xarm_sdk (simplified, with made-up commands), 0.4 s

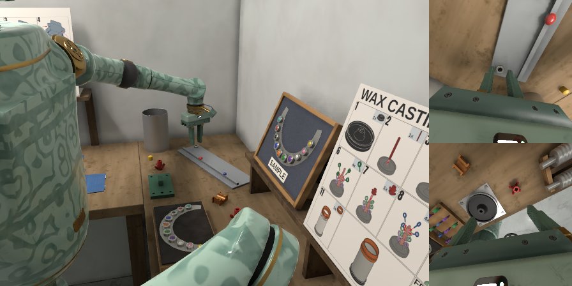R 456 -341 962, 0 0 -100, -8 -100 0, 110. L 363 687 859, 0 -1 -100, -78 -62 1, 27. Base. Camera 417 -593 1394, 2 92 -39, 100 -1 1
right.set_servo_cartesian([456.0, -341.5, 962.3, 179.9, 0.0, -4.3])
right.set_gripper_position(850)
left.set_servo_cartesian([363.5, 686.5, 858.9, 179.6, -0.4, -51.6])
left.set_gripper_position(207)
base.move(0.0, 0.0, 0.0)

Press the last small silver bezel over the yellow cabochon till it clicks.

right.set_servo_cartesian([456.2, -341.5, 962.1, 179.9, 0.0, -4.3])
left.set_servo_cartesian([363.6, 686.7, 844.8, 179.6, -0.3, -51.6])
base.move(0.1, 0.1, 0.0)
